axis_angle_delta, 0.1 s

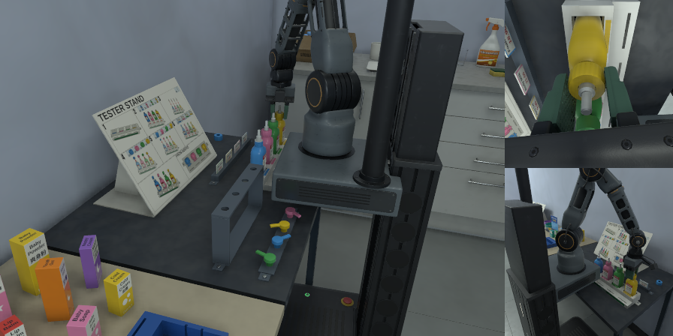R 238 -257 145, 0 0 -100, -99 -11 0, 32. Base. Camera 29 1121 609, 19 -88 -44, -97 -22 2

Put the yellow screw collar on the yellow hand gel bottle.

position: 0.5 -0.2 -0.2; rotation: 0.00 0.00 -1.00 28.1; gripper: 2.3
base: 0.0 0.0 0.0
